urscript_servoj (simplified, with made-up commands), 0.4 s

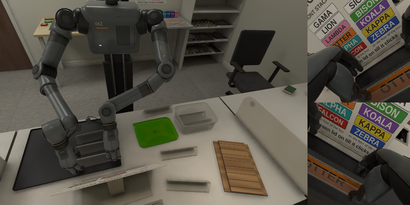R joints 26 35 -38 81 45 -59 27, 591 -196 36, -30 16 -94, 95 15 -28, 43, tips 16 17 124, 26 77 125, 6 76 125, -13 40 66. L joints 52 19 -82 78 19 -71 95, 583 -43 69, -3 0 -100, -99 -16 3, 45, tips 18 -11 125, 26 -73 125, 6 -72 125, -15 -73 122. Torso joints 726. Base. Camera 1027 47 814, -72 16 -68, 16 99 7
right: servoj([0.4472, 0.6108, -0.6628, 1.4080, 0.7787, -1.0326, 0.4727])
right: rq_move(141)
right: set_thumb([0.016, 0.017, 0.124])
right: set_index([0.026, 0.077, 0.125])
right: set_middle([0.006, 0.076, 0.125])
right: set_ring([-0.013, 0.040, 0.066])
left: servoj([0.9140, 0.3312, -1.4327, 1.3653, 0.3353, -1.2378, 1.6664])
left: rq_move(135)
left: set_thumb([0.018, -0.011, 0.125])
left: set_index([0.026, -0.073, 0.125])
left: set_middle([0.006, -0.072, 0.125])
left: set_ring([-0.015, -0.073, 0.122])
set_torso([0.726])
set_base([0.000, 0.000, 0.0000])

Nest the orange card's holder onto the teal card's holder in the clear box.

right: set_index([0.026, 0.076, 0.125])
left: rq_move(113)
left: set_thumb([0.019, 0.003, 0.124])
left: set_index([0.026, -0.068, 0.125])
left: set_middle([0.006, -0.067, 0.125])
left: set_ring([-0.015, -0.067, 0.122])
set_base([0.000, 0.000, 0.0001])
